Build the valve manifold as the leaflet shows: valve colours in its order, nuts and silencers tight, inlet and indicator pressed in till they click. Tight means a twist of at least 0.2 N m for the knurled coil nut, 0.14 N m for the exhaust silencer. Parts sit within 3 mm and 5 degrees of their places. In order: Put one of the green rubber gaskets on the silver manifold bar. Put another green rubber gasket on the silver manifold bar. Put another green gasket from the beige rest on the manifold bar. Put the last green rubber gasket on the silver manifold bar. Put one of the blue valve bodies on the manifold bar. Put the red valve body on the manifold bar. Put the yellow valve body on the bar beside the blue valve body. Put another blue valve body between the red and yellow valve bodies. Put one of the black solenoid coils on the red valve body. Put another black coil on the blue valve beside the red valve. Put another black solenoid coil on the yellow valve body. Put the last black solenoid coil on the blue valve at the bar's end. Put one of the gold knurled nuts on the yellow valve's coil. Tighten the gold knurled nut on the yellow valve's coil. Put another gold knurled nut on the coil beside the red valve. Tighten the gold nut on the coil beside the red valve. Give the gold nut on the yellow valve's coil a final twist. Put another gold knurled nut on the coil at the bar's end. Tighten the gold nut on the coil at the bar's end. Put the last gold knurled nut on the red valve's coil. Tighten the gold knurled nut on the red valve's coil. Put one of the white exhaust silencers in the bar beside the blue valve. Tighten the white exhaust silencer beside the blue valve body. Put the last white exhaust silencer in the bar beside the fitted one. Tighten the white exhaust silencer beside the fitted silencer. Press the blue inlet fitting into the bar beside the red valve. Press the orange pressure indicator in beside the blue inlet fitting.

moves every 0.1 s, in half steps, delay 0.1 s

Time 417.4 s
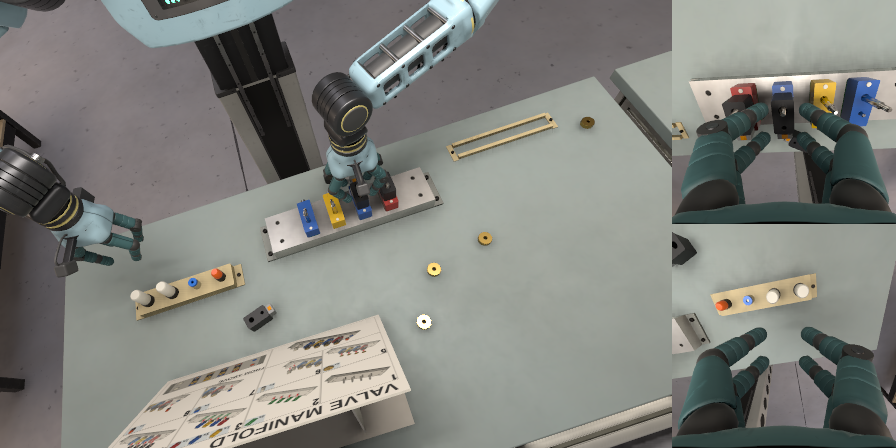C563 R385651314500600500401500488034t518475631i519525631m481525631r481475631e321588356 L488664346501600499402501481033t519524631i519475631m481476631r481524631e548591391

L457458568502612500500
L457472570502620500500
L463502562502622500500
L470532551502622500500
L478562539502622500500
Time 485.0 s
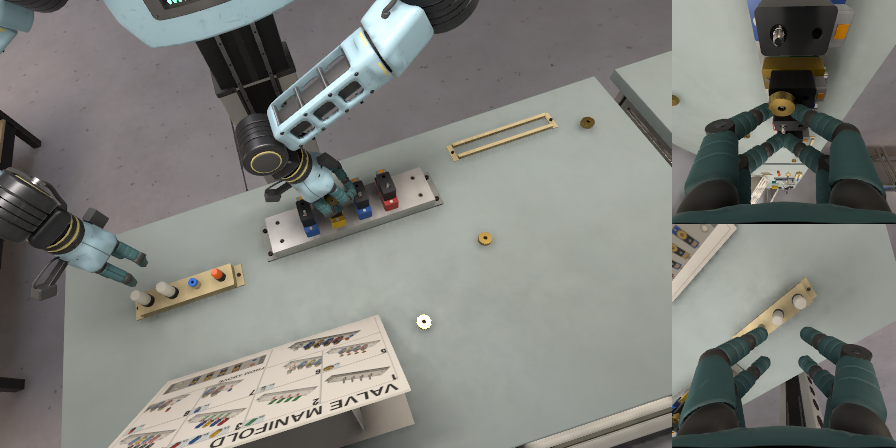C563 R388651305500600500406500535033t518476631i519525631m481525631r481476631e326593350 L482664341543590509478501598014t519513629i519483631m481495627r481505627e520580363

L488500501500506500500
hold
L496498500500500500500t500482492
hold
hold
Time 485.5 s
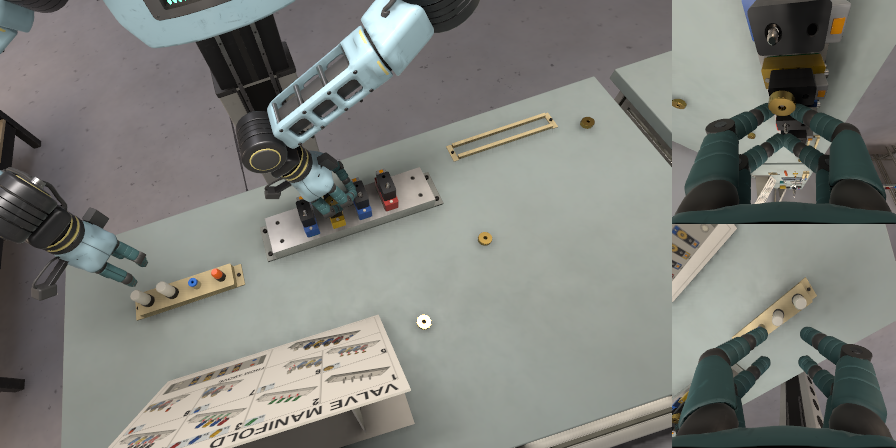C563 R388651305500600500406500535033t518476631i519525631m481525631r481476631e326593350 L483664340544590508481501598013t519513629i519484631m481495627r481505627e520580363

hold
hold
L486500503500500502500t500488495i500522489m500515491r500485491
L478498503t500499499i500503498m500504498r500496498
L478498503500498502500t501504500i500496501m500498500r500502500
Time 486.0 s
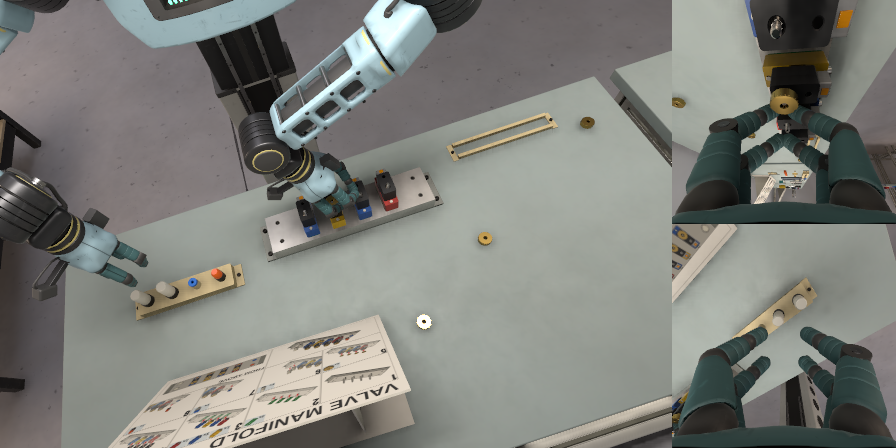C563 R389651305500600500406500535033t518476631i519525631m481525631r481476631e326593350 L483664340544590508481501598008t518512629i519488630m481494627r481505628e520580364

L480498503500498502500t501505500i500495500m500497500r500503500
Lt501508501i500493500m500491501r500509501
Lt501512501i500492499m500486502r500515502
Lt500514502i500493499m500486503r500515503
Lt500505501m500489502r500511502
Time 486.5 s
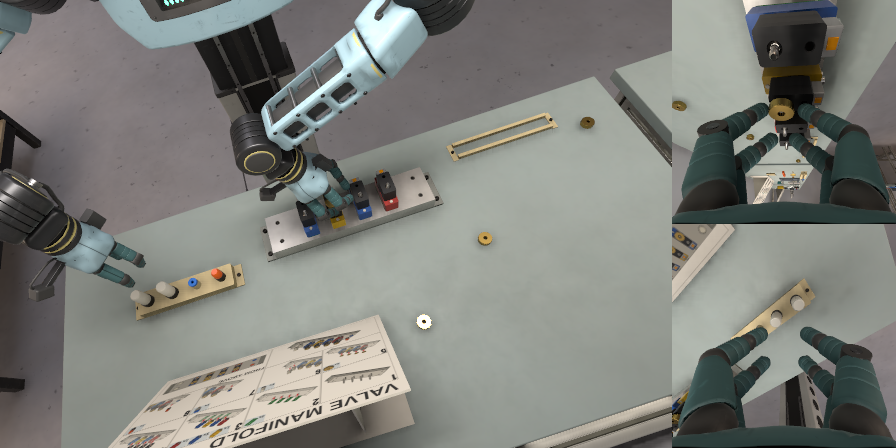C563 R387651305500600500407500536033t518476631i519525631m481525631r481476631e326593350 L480664340543590509480500598031t519523630i519475631m481483629r481516629e519580363

Lt500504501i500499500r500507501
Lt500504502m500496501
L506502504
L508502502t500505502i500501500
L510502502t500506501
